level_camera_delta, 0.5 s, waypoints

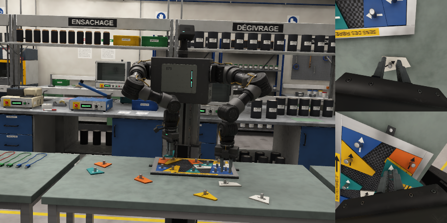R 30 509 1991, 0 100 0, -51 0 86, 12. L 303 515 1718, 3 99 10, 94 0 -33, 28. Base. Camera 581, 0 14 99, 100 -4 0

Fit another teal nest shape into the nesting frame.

R528517485500536500488 L495510472489501503500
